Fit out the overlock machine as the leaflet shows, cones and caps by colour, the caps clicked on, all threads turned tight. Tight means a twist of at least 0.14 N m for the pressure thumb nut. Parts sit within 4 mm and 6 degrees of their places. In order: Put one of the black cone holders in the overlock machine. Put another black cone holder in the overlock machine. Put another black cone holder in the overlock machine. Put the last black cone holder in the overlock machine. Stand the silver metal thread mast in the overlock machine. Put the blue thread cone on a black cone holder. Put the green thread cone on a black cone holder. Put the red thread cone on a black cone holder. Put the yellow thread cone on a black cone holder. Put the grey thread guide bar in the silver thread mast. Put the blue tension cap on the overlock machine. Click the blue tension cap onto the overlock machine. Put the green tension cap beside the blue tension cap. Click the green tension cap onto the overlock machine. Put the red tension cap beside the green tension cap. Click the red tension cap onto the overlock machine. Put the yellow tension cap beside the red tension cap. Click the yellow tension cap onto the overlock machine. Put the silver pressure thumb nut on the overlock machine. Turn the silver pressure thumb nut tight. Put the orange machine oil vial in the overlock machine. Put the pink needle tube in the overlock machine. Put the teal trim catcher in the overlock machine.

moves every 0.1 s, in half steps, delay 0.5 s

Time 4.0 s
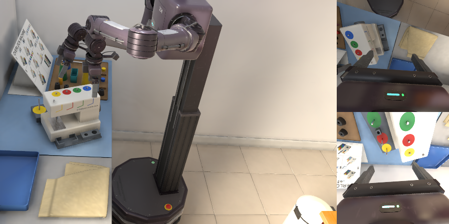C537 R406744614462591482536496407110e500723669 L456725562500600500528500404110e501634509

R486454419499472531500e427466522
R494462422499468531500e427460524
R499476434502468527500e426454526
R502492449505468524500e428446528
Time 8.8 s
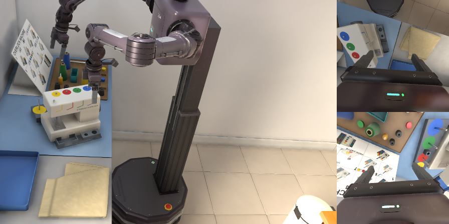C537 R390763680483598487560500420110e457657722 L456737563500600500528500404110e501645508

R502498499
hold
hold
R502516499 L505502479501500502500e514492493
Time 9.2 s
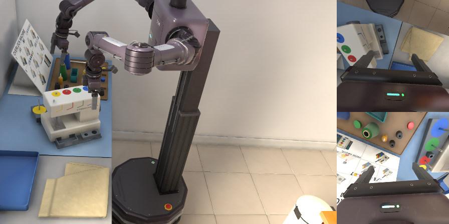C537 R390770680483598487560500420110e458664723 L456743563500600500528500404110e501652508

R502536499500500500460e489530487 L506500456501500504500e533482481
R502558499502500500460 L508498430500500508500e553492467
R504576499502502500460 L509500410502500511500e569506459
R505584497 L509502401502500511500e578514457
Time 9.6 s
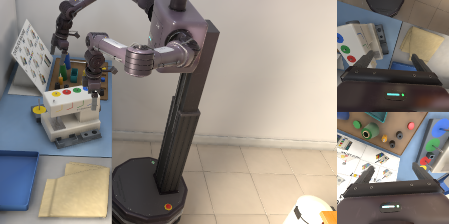C537 R390770680483598487560500420110e458664723 L456743563500600500528500404110e501652508

R502582499 L511500400502500511500e578516465
R502570500500500502460 L511498402500500510500
R504556501500500502466 L509498403500500510500
R502538500 L509500403502500511500
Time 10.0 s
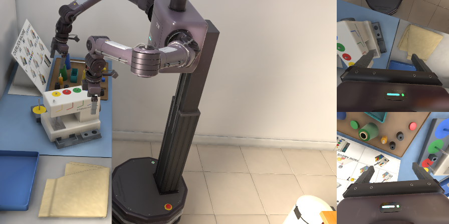C537 R390780680484598488560500420110e455671719 L457743551496600500528502404110e513650501

R502524500 L509500401502500511500
R502510500 L509498401500500510500
R502502500500500500500 L510498406500500510500
L508498422500500510500
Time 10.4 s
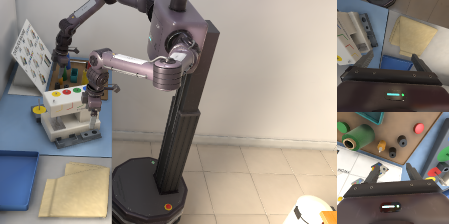C537 R390796680483598488559500419070e452678715 L458743532489599502528505404110e527653495

L507498438500498508500
L504498456
L505498472499500504500
L503498488
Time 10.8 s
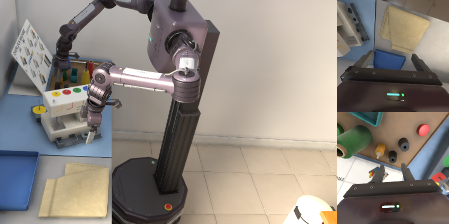C537 R390803680483598488559500419047e452682712 L459744510481598503527508404110e543659492

hold
hold
hold
hold
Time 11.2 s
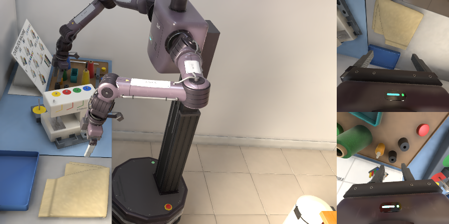C537 R390802680483598488559500419047e452682712 L460743495475597504527510404110e551663491

R501500502
R501500504 L503498503
hold
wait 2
R504520501
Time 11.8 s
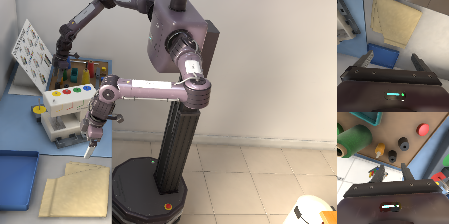C537 R390802680483598488559500419047e452682712 L461743494474597503527510404110e552663491

R504542499
R504552499
R502550500
R503538503
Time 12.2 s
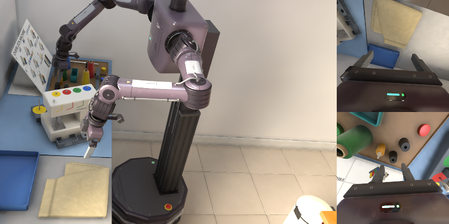C537 R390803680483598488559500419047e452682712 L461743494474597503527510404110e552663491

R502520500
R502506500
hold
R501498502
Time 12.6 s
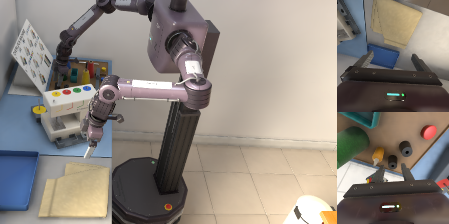C537 R390812680483598488559500419047e451687708 L461743494474597503527510404110e552663491

R501498502500500500460
R501498502500500500460
R502498500500500500460
R502498500500500500460
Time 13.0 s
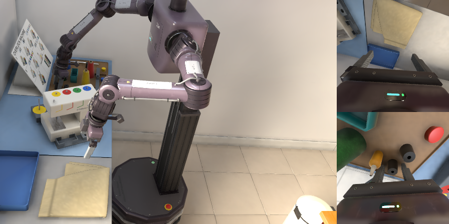C537 R390816680483598488559500419047e451692705 L461743494474597503527510404110e552663491

R502498500500500500469
hold
hold
hold
hold
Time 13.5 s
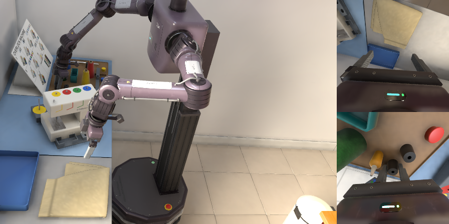C537 R390816680483598488559500419030e451692705 L461743494474597503527510404110e552663491

hold
R501484502
R504466499498498501500
R517446488498492501500e498456526
R534436477500488500500
R552436463500484498500
R565444452500478498500e516474535
R568450446500476500500
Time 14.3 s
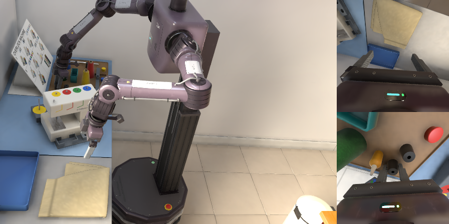C537 R390815680483598488559500419030e451691706 L461743494474597503527510404110e552663491

R570454447500476500500
R571454445500474500500
R571456445500474500500
R571460445500476500500
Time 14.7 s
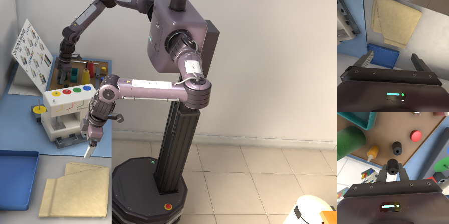C537 R397802675484598486566500425030e453680714 L461743494474597503527510404110e552663491

R571466445499476498500e493484494
R563482451499478498500
R552498461500482500500
R539506474500486500500
